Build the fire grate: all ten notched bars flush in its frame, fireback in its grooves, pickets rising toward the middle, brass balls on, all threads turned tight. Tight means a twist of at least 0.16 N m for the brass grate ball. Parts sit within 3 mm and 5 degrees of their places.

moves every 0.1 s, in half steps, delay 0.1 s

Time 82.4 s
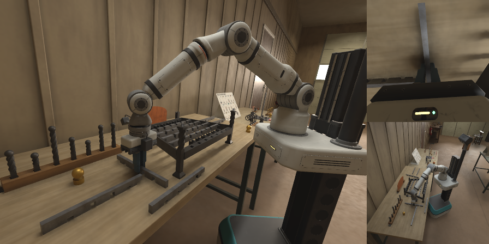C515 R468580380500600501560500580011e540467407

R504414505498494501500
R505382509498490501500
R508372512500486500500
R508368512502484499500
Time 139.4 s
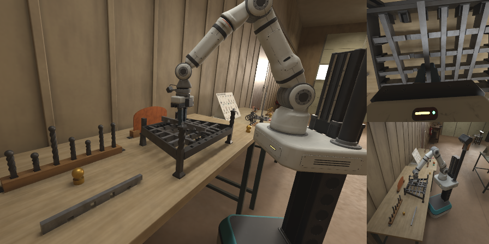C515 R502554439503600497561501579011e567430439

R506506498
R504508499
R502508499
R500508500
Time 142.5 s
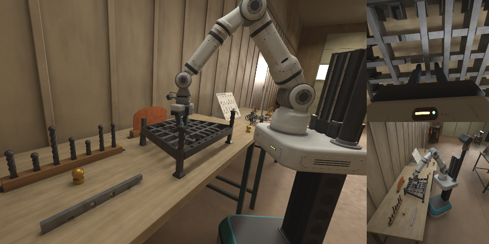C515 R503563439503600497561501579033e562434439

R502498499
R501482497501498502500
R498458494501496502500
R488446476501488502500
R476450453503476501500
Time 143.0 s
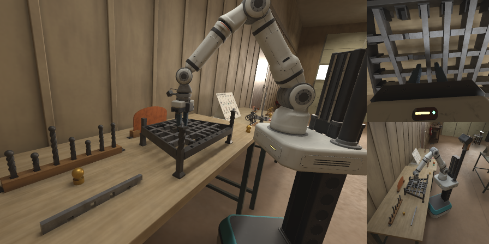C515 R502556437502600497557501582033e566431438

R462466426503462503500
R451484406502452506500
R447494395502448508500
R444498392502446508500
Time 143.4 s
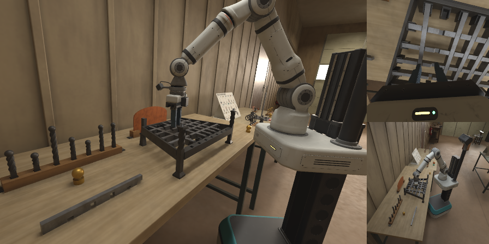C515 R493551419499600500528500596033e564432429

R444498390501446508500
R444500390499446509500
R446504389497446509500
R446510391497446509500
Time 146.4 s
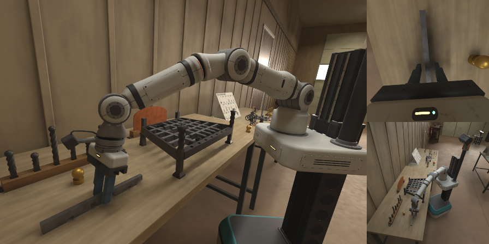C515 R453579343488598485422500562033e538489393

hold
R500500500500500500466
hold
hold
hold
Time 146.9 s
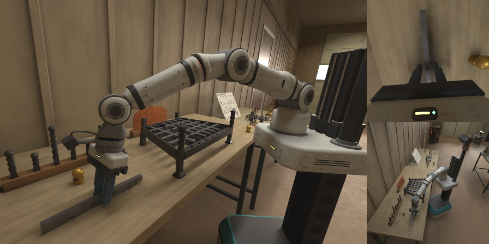C515 R453579343488598484422500562022e538489393

hold
hold
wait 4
R501496502
R501488502
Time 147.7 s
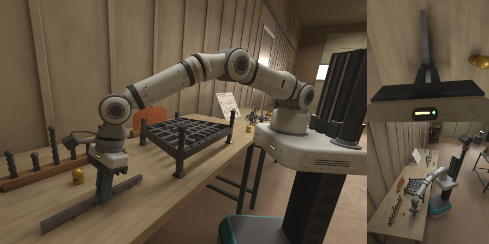C515 R453579343488598484422500562011e538489393

R505466509500504500500
R508438518500510500500
R515412535498518501500
R522396550498524501500
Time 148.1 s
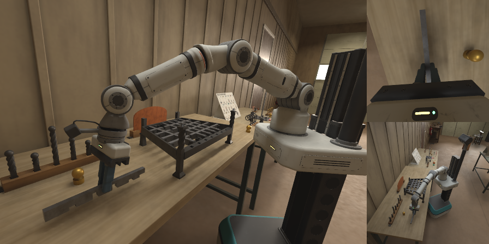C515 R455569347487598485426500567011e540478395

R527390558500528500500
R530390562502530499500
R530394562502532499500
R530396562500532500500
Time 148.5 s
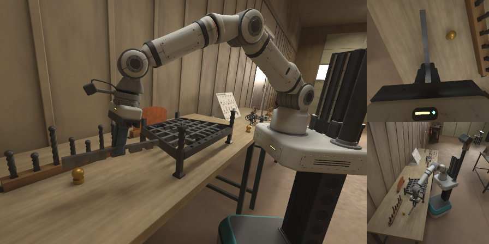C515 R461547359484598488443500582011e549456403

R533406569500534500500
R537422576500538500500
R543450589500546500500
R549478600500550500500
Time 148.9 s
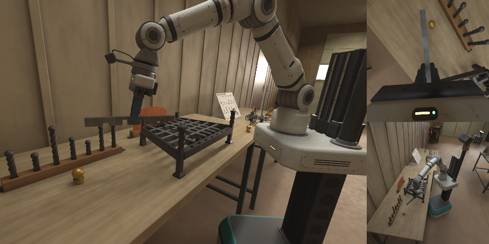C515 R468532375481598493468501595011e560440412

R553504605502552499500
R553520607502554499500
R553530607502554499500
R553534607500554500500
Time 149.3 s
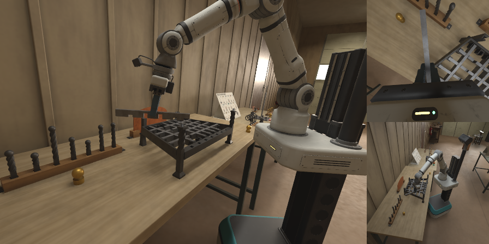C515 R479536398480598501507500600011e568431421

R555536606500554500500
R554538604500554500500
R551538599502550499500
R548540592501546497500
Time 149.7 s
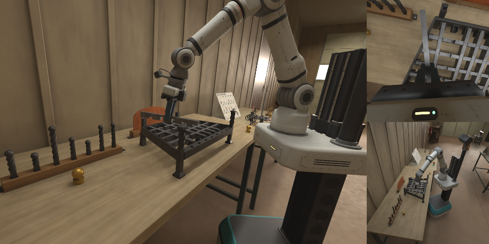C515 R490544420482598508545501590011e572427428

R537540568499534498500
R524534543500522500500
R511522520502512499500
R504510507
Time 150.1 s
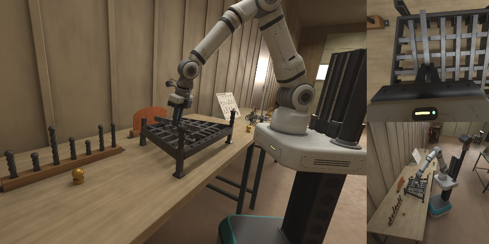C515 R496552430485598512561500579011e570428431

hold
hold
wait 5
R502498499501500502500
R504502499
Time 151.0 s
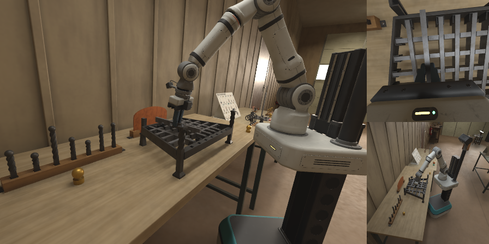C515 R496553430485598512561500579011e570428431

R504504499499500503500
R502506499
R500508500
R500508500
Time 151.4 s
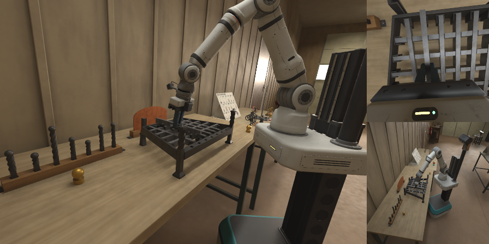C515 R496554430484598511561501579011e569429431

R500508500
R502508499
R502508499
R500508500
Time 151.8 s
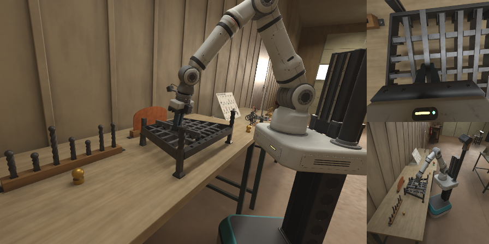C515 R496557430484598511561501579011e567430431

R500508500
R500508500
R500508500
R502508499
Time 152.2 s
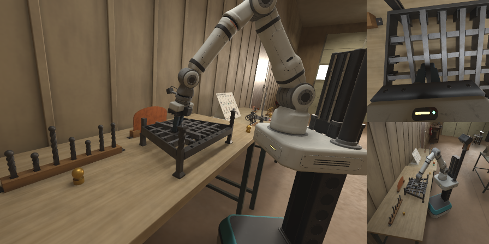C515 R496559430484598511561501579011e566431431

R502506499
R502508499
R502510499
hold
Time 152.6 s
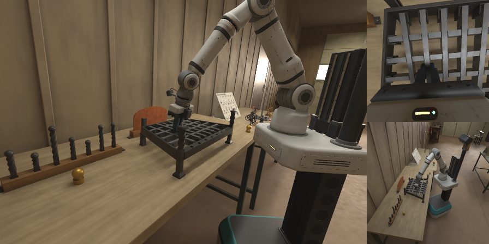C515 R496562430483598512561501579011e564432431

hold
hold
R500496500
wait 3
R500500500500500500522
hold
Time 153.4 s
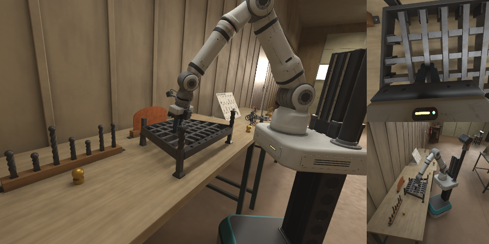C515 R496562430484598511561501579011e564432431

hold
hold
hold
hold
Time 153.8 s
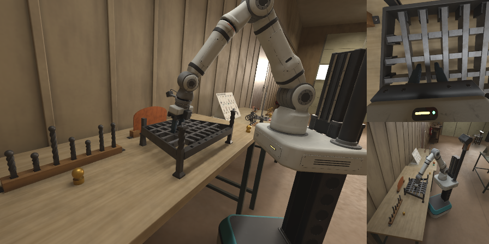C515 R496562430484598511561501579033e564432431

R502498499
R502496499
R501488502500498500496
R496470506500494500500
R488452514499488498500
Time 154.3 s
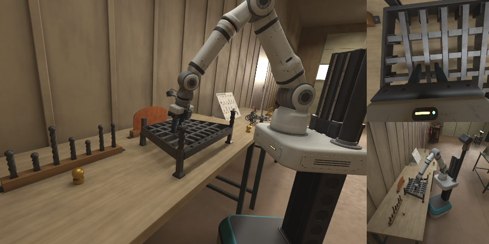C515 R496560430484598511560501580029e566431431

R474442531499474496500
R461442548496458495500
R451446562495448491500
R445448570496442489500
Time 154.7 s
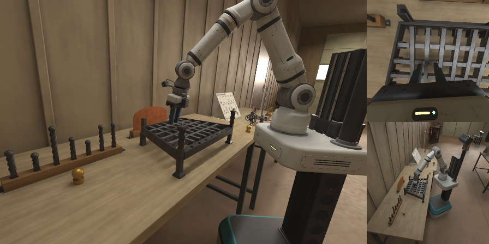C515 R490549438485599506541501591029e568429438

R443450571499440490500
R444452573499440490500
R446452574501440489500
R444454575501440489500
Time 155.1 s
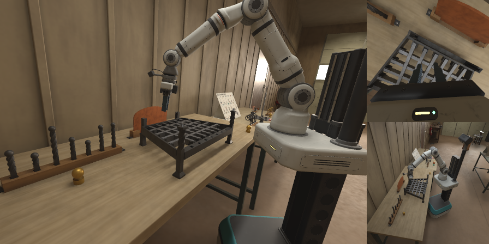C515 R478538453491600499499501600029e562434446

R445456570503442491500
R451464564504446492500
R463482550504458494500
R476498535503472495500
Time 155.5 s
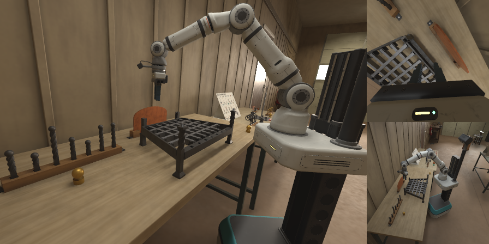C515 R467529468498600499459500591029e554442452

R487504517
R496506506500496500500
hold
hold
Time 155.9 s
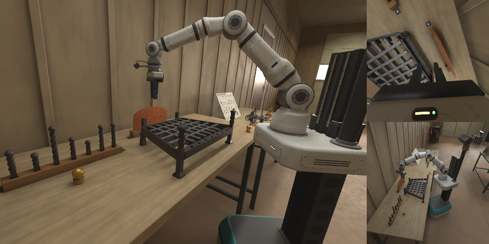C515 R465530471500600499451501587029e552444453

hold
R499502503500498500500
R497506509500492500500
R491520530500480500500
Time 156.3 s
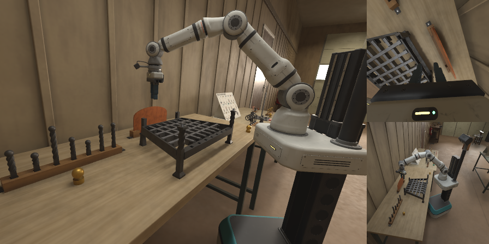C515 R465531472500600499449501586029e552445454

R484534549500468500500
R479548566500460500500
R478558568500456500500
R482564554501464502500
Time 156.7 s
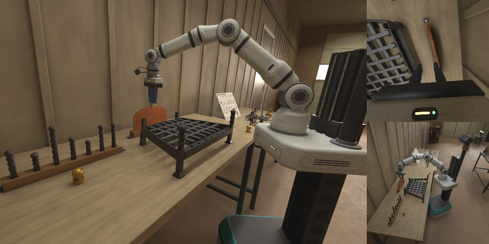C515 R461540484501600500428501569029e546454460

R488562535501476502500
R497552516
R500540506500496500500
R500524500
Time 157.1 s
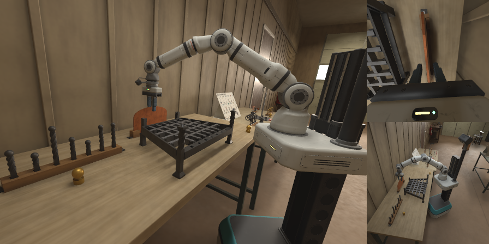C515 R459552489500600500420500560029e542460463

R500510500500500500470
hold
R502500499
hold
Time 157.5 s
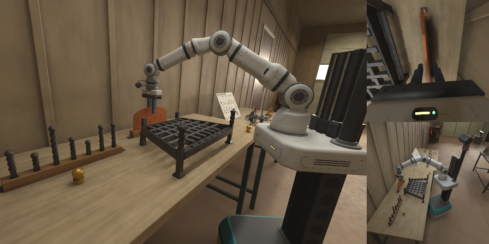C515 R459553489500600500420500560016e542461463

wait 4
R500498500500500500500
hold
hold
R500494500
R500488500
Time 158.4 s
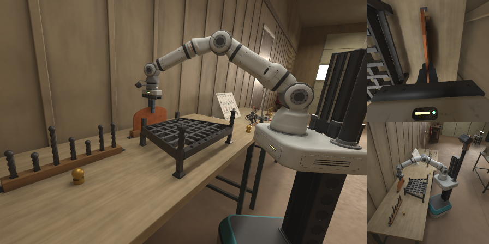C515 R459553489500600500420500560005e542461463

R500466500
R501436497
R506402492
R515378482
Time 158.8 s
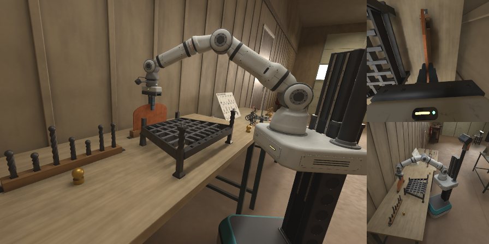C515 R459544488501600500420501560005e544457462

R527374466
R540382449
R551394435
R552400433
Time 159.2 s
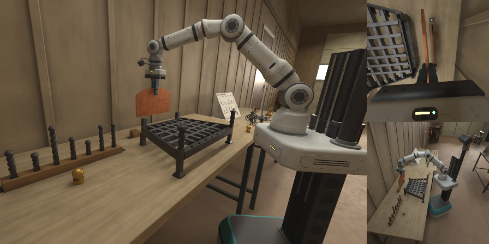C515 R467521479500600500420500560005e555442456

R553424435
R548454440
R535494457
R519522475
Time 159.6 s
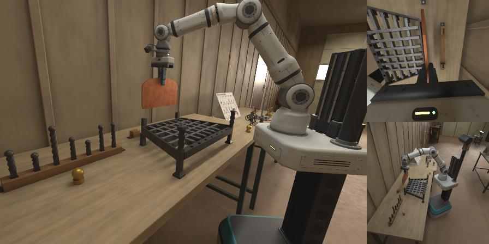C515 R476513466500600500420500560005e565432449

R508526491
R504510499
R503494501
hold
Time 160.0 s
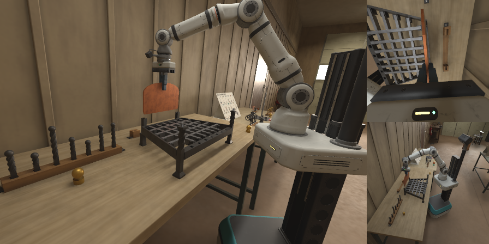C515 R477518465500600500420500560005e565432449

R502490499
hold
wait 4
R504488501
hold
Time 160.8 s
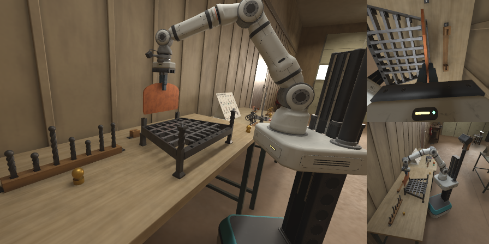C515 R477518465500600500420500560005e565432449

hold
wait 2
R504492499
R504496501
R504498501501500502500
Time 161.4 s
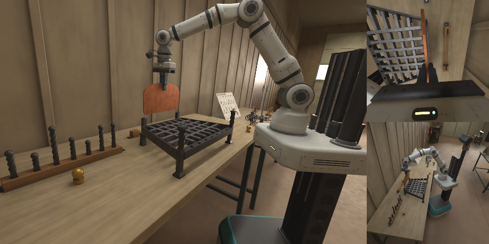C515 R477519465500600500420500560005e565432449

R505500503
R504500501
R503500501
R502502499
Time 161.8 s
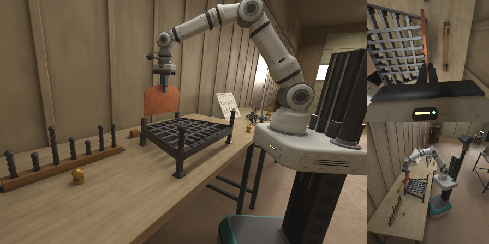C515 R477521466499600500420500560005e565432449

R504502499
R504500499
R502500499
R502500499
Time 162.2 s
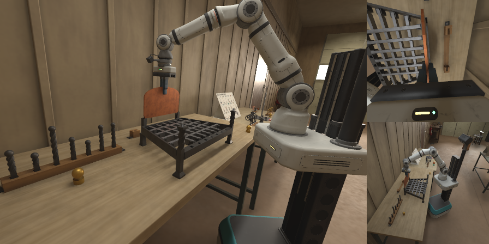C515 R477524466499600500420500560005e564433449

R503500501
R503500501
R502500499
R504500499
